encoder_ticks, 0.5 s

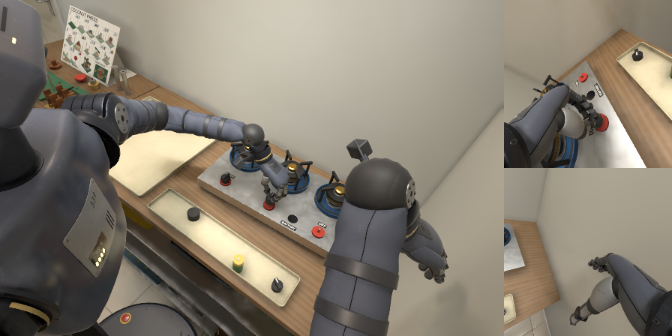R joints 85 18 -57 90 49 -103 55, 608 -59 432, 0 0 -100, 100 0 0, 96, tips 15 -12 123, 21 106 124, 4 106 125, -13 107 122, -28 104 102. L joints 9 57 -16 104 67 -57 -17, 494 335 116, 0 0 -100, -82 57 0, 5, tips 16 -36 124, 24 -56 126, 6 -56 125, -10 -42 56, -22 -42 51. Torso joints 823. Base. Camera 323 -285 871, 10 70 -71, 99 -6 9
3017,2258,1401,3073,2611,871,2671,96,15,-12,123,21,106,124,4,106,125,-13,107,122,-28,104,102,2152,2694,1868,3230,2814,1394,1856,5,16,-36,124,24,-56,126,6,-56,125,-10,-42,56,-22,-42,51,823,0,0,2048

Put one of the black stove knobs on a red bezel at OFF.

3017,2258,1401,3072,2610,872,2670,96,15,-12,123,21,106,124,4,106,125,-13,107,122,-28,104,102,2145,2681,1858,3211,2805,1412,1841,0,22,-79,97,17,-30,112,5,-36,111,-11,-42,56,-21,-42,51,823,0,0,2048
